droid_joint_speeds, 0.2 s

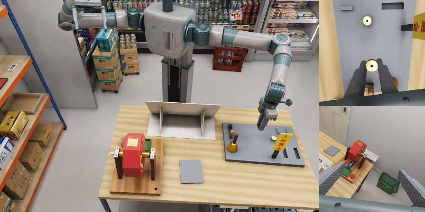R joints 91 53 -29 128 -86 90 23, 510 -196 611, 66 56 -51, 72 -66 20, 128. L joints 84 104 -93 100 -90 80 115, 333 720 154, 1 -1 -100, 87 49 0, 25. Torso joints 807. Base. Camera 1337 666 1216, -60 -35 -72, -48 88 -3

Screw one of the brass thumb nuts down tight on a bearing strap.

[0.00, 0.00, 0.00, 0.00, 0.00, 0.00, 0.00, 0.00, 0.15, -0.30, 0.13, 0.18, 0.00, 0.24, 0.55, 1.00, 0.000, 0.000, 0.000, 0.00]
